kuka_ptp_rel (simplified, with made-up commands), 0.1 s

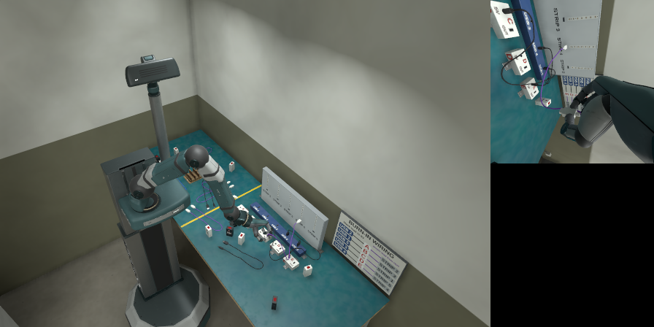R joints -48 47 116 -41 -58, 471 430 229, 72 4 -69, -2 100 4, 4, tips 18 33 107, 19 59 109, 7 45 63. Torso joints 819. Base. Camera 1263 -280 1617, -62 44 -65, 57 82 1

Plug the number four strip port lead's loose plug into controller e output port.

PTP_REL {A1 -0.29, A2 2.37, A3 -5.18, A4 2.99, A5 -0.63}
GRIP(0.0)
SET_thumb({thumb_x 0.4, thumb_y 2.5, thumb_z -2.4})
SET_index({index_x 0.6, index_y -1.5, index_z -2.5})
